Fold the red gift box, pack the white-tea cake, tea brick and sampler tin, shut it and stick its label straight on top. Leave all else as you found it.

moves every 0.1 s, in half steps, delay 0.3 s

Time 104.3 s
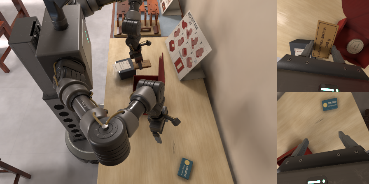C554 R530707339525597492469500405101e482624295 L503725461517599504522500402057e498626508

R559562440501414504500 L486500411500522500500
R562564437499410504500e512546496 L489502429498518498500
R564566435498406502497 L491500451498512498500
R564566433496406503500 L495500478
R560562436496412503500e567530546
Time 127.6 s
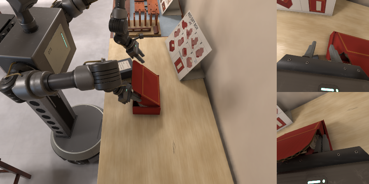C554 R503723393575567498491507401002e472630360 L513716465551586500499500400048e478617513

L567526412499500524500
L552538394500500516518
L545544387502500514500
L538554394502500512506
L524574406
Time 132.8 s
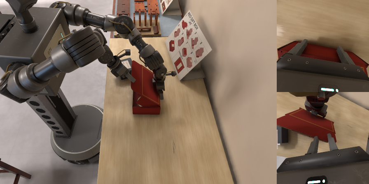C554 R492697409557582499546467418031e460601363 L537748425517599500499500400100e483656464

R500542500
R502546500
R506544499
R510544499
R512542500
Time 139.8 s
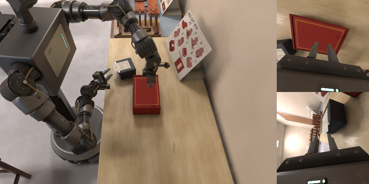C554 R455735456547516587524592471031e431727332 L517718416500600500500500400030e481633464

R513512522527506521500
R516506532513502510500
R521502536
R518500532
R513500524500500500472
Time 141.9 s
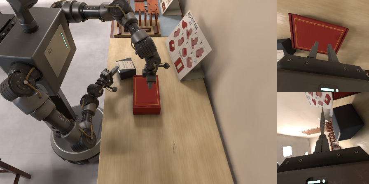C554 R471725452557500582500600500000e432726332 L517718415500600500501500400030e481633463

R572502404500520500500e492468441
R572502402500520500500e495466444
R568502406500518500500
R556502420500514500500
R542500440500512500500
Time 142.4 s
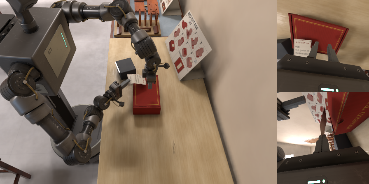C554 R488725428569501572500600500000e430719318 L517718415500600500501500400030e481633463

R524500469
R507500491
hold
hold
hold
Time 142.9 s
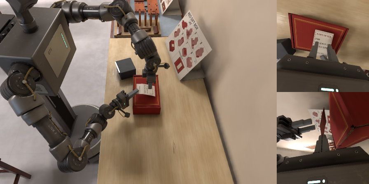C554 R500725412576501565499600500000e429713308 L517718415500600500501500400030e481633463

R500508502501500504500 L506514501
R502518502501500510500 L517528504
R504526503500502516500 L525542505
R505530505499502520500 L527552503500502500500
R503526504500500518500 L518552502
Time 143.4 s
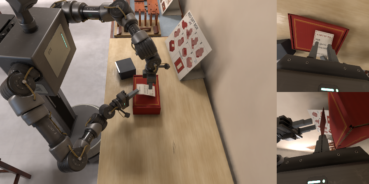C554 R500727412576503565496600500000e429713308 L518721415500600500501500400030e481635462

R502520502500500514500 L510546501
L504536501
R500502502 L500528502
L500522500
L500516500
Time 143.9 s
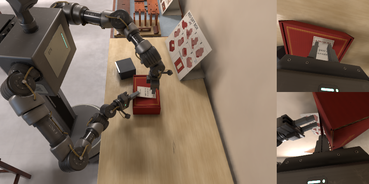C554 R501733413576513564482598500000e430713309 L523733416499600500500500400030e481645458

L500512500
L498512500
L500508500
hold
hold
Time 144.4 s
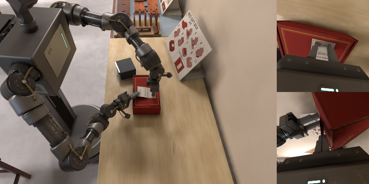C554 R501733413576514564482598500000e430713309 L523737416500600500500500400030e481648457

R498500500500500500510
R498500500500500500508
hold
hold
hold
hold
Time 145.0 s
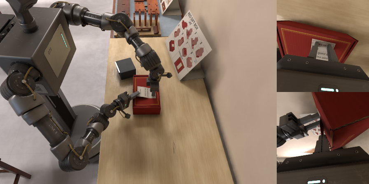C554 R500733413576513564482598500010e430713309 L523737416500600500500500400030e481648457

R500500498
R488500487
R473500479500498500503e483492476
R451502478500498500503e470496474
R437506482500500500494e459508477
R440518492e458520489
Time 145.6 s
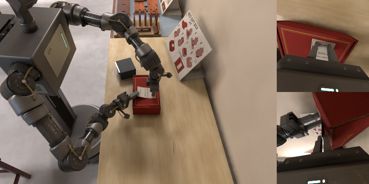C554 R498733411576514564483598500006e428712306 L523737416500600500500500400030e481648457

R457532498
R486536500
R510532501 L498508500
R520518501 L490508501
R518506502 L478508501
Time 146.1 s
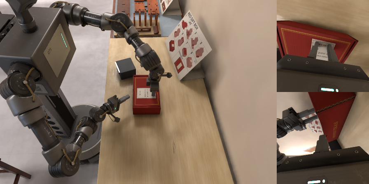C554 R485738408575514564482598500000e419716304 L523737416500600500500500400030e481648457

R510500501 L464508501
L456508500
R502500500 L452508500
L452508500
L452506500
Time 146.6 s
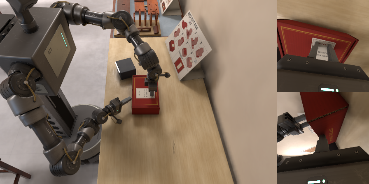C554 R488741409575513564483598500000e420716305 L520737416501600500500500400030e482647461

L454506500
L456506500
L456506500
L462504501
L470504500
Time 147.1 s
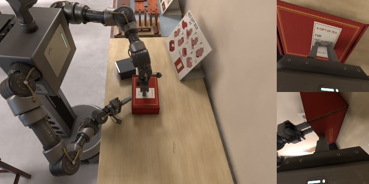C554 R488741408575514564483598500000e420716305 L507738416501600500500500400030e484645468

L484504500
hold
hold
hold
R486496488500500500510 L499480504e498478502
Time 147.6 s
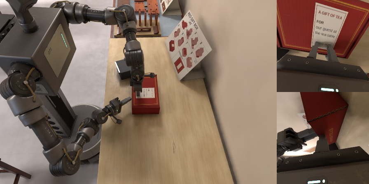C554 R488741408575514564483598500000e420716305 L500738416501600500500500400030e485645470

R472488471500500500531 L499454510500500500523
R466476460 L497426527e499436534
R470464456500500500540 L492414545500500500540e494418549
R480460456500500500528 L492410560500500502537
R488458457500500500537 L492416564500500502536
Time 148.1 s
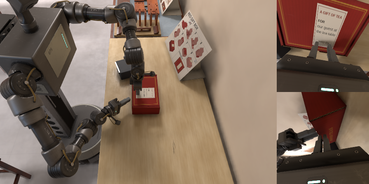C554 R485739404575514564482598500019e416714300 L499732417500600500500500400033e485638474

R490456459 L495432553e485434554
R490458459500500500521 L495448541e483440537
R491464465 L495472521e489468520
R495474474
R498488488 L502500502
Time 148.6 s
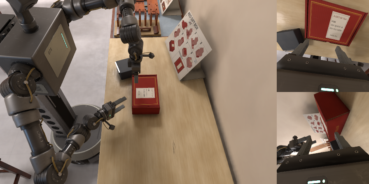C554 R480728393576514564482598499085e411703288 L497711432500600500500500400090e481619488

R501496496
hold
hold
hold
L500500498
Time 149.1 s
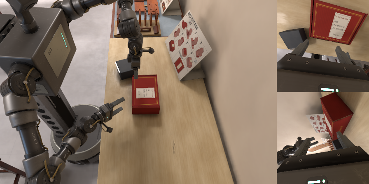C554 R479723388576514564482598500089e409699285 L497709433500600500500500400090e481618489

hold
hold
R510504470489492491495
R524508438477484481487
R536514408468478470500e483424460
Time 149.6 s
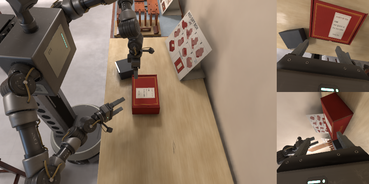C554 R479723388576514564482598500089e409699285 L497709433500600500500500400090e481618489

R544516391460474461491e483426464
R547518383458472457500
R547518381458472457491
R545516383464472454500
R545514383467472450492
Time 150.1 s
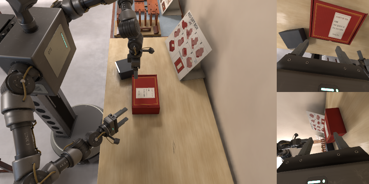C554 R488727367567514573510596473067e405682276 L497709433500600500500500400090e481618489

R547514383469472448500
R545514387471472449495
R540512404478476457500
R531512427485482466500
R515508462491492481500
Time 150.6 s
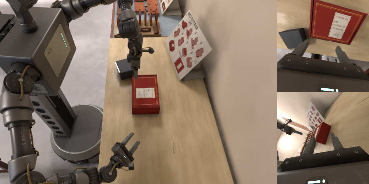C554 R500731335552512584558567454045e410681277 L497708433500600500500500400090e481618489

R505502489
hold
R498500502500500500500
hold
hold
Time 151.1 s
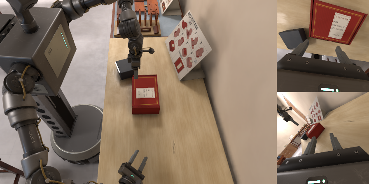C554 R505733322546511588575549455045e416685281 L497708433500600500500500400090e481618489

R500500502
hold
B501500503
B504500511
B508500524
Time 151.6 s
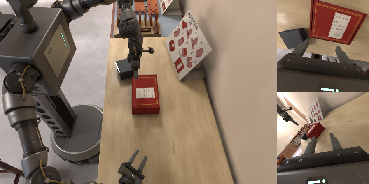C554 R505733322546511588575549455045e416685281 L497708433500600500500500400090e481618489

R504500503 L503502504 B513500537
B517501548
R505500505 L503502506 B520501558
B523501565
L500500502500498500500 B525502571
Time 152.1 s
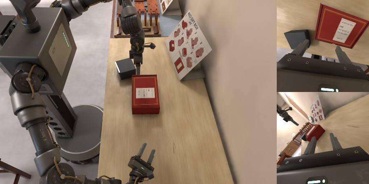C554 R521733336536511593579549463045e436685286 L501708446500600500510500401090e479618500

R500500502 L500500502 B527502575
B528502576
B527502576
B526502574
B524502569
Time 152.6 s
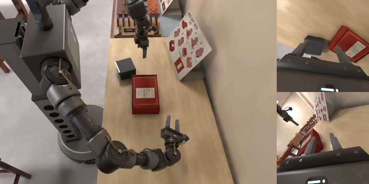C554 R554733380510511599586549485045e486685310 L506709481500600500537500407090e471618527

B522502561
B519501552
B516501542
L499498496 B512501532
R497498496 B507501519
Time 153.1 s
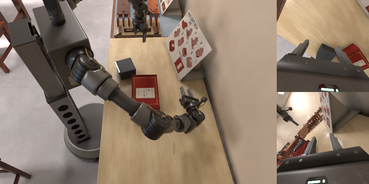C554 R572733425487511599587549506045e519685337 L502709512500600500557500418090e458618547

R497498494 B502501506
R499498492 L499498496
L499498496500502500500
hold
hold
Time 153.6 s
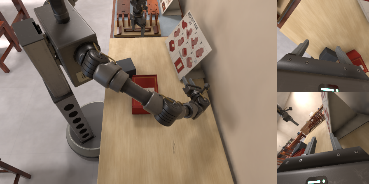C554 R576733441479511597586549513045e533685353 L499709522500600500564500423090e451618555

hold
hold
hold
hold
L500500500
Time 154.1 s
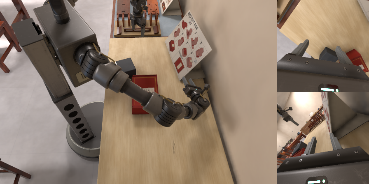C554 R576733440479511597586549513045e533685352 L499709522500600500563500422090e451618555

B500500500
R513498510
R534498526500498500500
R549500536 L500500502
R554500539500498500500
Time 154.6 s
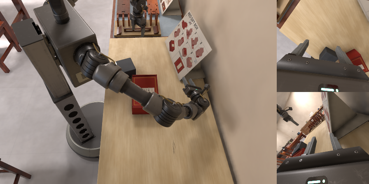C554 R577733441479511597586549513045e533685353 L499708521500600500563500422090e451618555

R538498529
R516498514
hold
hold
hold
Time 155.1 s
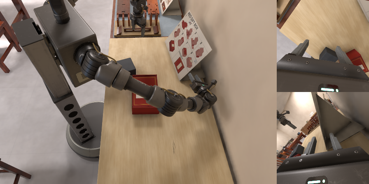C554 R587733449478511597586549514045e537690368 L499709522500600500563500422090e451618555

hold
hold
R498500502500500500497
R495502511500500500497
R493502525
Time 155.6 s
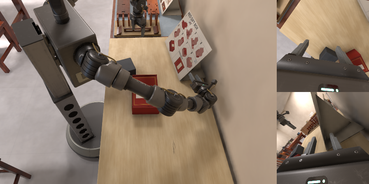C554 R587733448478511597586549514045e537690368 L499709522500600500563500422090e451618555

R491504540
R487506550500500500492
R487506550
R488504544500500500496
R492502531
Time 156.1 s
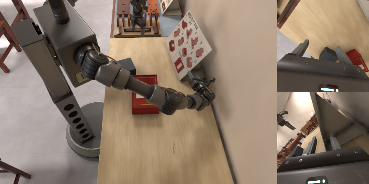C554 R585734456478511597586549514034e538690371 L499709522500600500563500422090e451618555

R495502521
R497502510
hold
hold
R500500500500500500470
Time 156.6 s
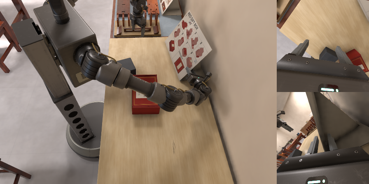C554 R583734464478511597586549514030e538691375 L499708522500600500563500422090e451618555

hold
hold
hold
hold
hold
hold
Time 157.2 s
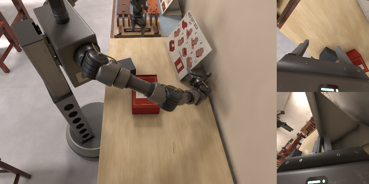C554 R583734464478511597586549515003e538691375 L499708522500600500563500422090e451618555

hold
R500502498
R494500497
R481500496502502498500
R469500496500504498500
R461500495
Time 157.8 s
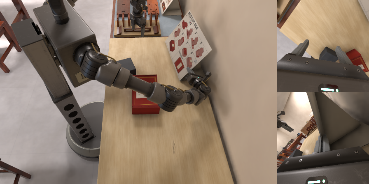C554 R583734464478511597586550514003e538691375 L499708522500600500563500422090e451618555

R459500495500500498500
R461500497500500498500
R463500497500502500500
R463502497
R467502496
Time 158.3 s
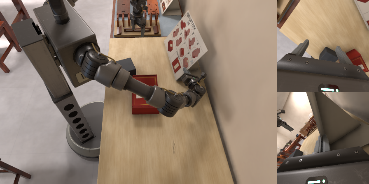C554 R575734463482511598587549511003e537687363 L499708522500600500563500422090e451618555

R475502497500500498500
R484502498500500498527
R490504499
hold
hold
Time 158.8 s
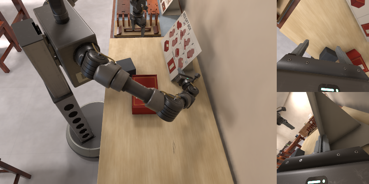C554 R567734462485511598587549508003e535685358 L499708522500600500563500422090e451618555

R498504500
hold
hold
hold
hold
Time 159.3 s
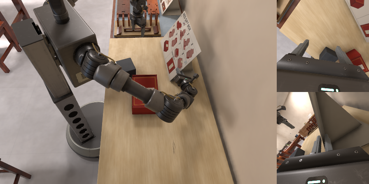C554 R566735462484511598587549509027e535686358 L499709522500600500563500422090e451618555

hold
R502498486500500500503
R506496467500500500508
R509494448
R508488438500500500514
R497474436
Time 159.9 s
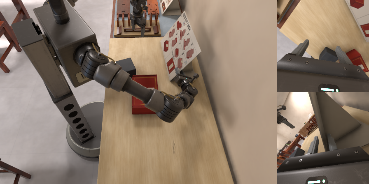C554 R566734460484511598587548509030e534685356 L499709522500600500563500422090e451618555

R484456438502500500516
R468434442
R458418443500500500518
R452414444
R455418448500498500511
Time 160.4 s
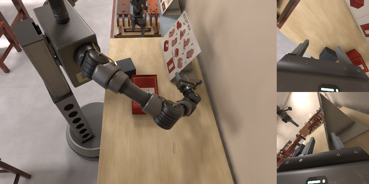C554 R565727444484511598587548509065e529676342 L499709522500600500563500422090e451618555

R462430457
R472448469
R486472484
R495490495
hold
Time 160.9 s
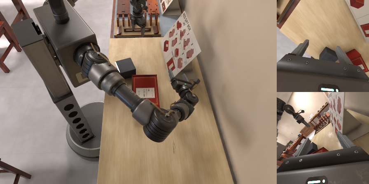C554 R554706431484511598587548509090e518662325 L499708522500600500563500422090e451618555

hold
hold
hold
hold
hold
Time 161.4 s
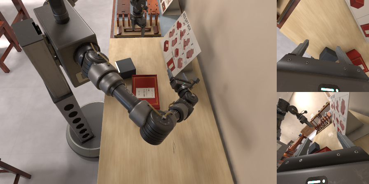C554 R553704429484511598587548509090e518661324 L499709522500600500563500422090e451618555

hold
hold
hold
hold
hold
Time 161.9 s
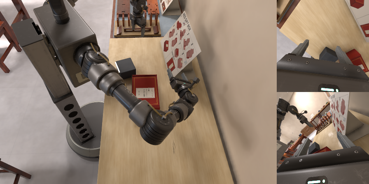C554 R553704429484511598587548509090e518661324 L499708522500600500563500422090e451618555

hold
hold
hold
hold
hold
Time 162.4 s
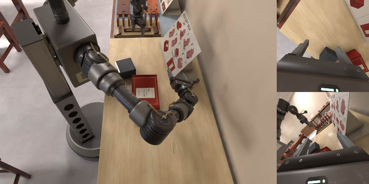C554 R553704429484511598587548509090e518661324 L499708522500600500563500422090e451618555

done
